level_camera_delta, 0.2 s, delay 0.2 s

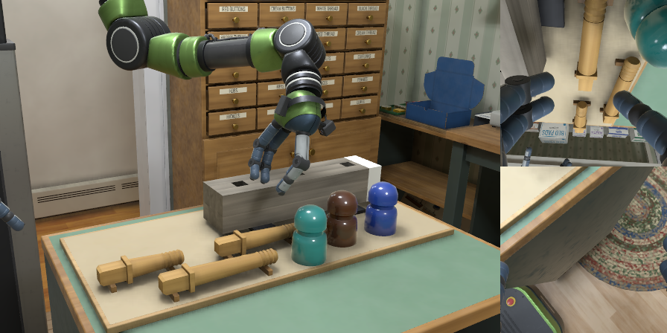R -371 350 703, 56 82 -13, -13 -7 -99, 126, tips 0 -75 146, 12 74 147, -12 74 147. L 40 300 843, -37 91 -21, 49 0 -87, 50, tips 0 34 146, 12 -33 147, -12 -33 147. Base. Camera 433, 0 32 95, 100 -2 0

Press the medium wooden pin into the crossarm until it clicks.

R500500500 L488552488500500500486t500489498i500508499m500508499 B500500500
